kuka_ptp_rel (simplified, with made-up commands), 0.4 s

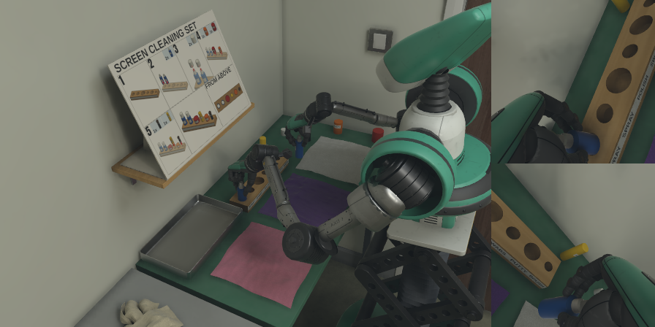R joints 24 38 -25 120 14 -92 29, 488 -243 111, -1 -25 -97, 100 -1 -1, 21, tips 17 28 124, 24 62 125, 6 66 125, -10 43 56, -22 42 51. L joints 43 18 -47 92 18 -73 13, 565 37 69, 12 19 -97, -86 50 -1, 22, tips 15 -27 124, 24 -63 125, 7 -65 125, -10 -43 56, -22 -42 51. Torso joints 282. Base. Camera -90 1070 1029, 43 -70 -57, -87 -49 -5

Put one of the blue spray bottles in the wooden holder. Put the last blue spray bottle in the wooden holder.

R: PTP_REL {A1 0.03, A2 -0.02, A3 -0.01, A4 -0.07, A5 0.00, A6 0.02, A7 -0.02}
R: GRIP(6.1)
R: SET_thumb({thumb_x -1.0, thumb_y 0.8, thumb_z 0.1})
L: PTP_REL {A1 0.02, A2 -0.03, A3 0.00, A4 -0.08, A5 0.01, A6 0.03, A7 -0.02}
L: SET_thumb({thumb_x -2.4, thumb_y 21.1, thumb_z 6.0})
L: SET_index({index_x 1.7, index_y -11.2, index_z 3.1})
L: SET_middle({middle_x 0.8, middle_y -9.9, middle_z 3.4})
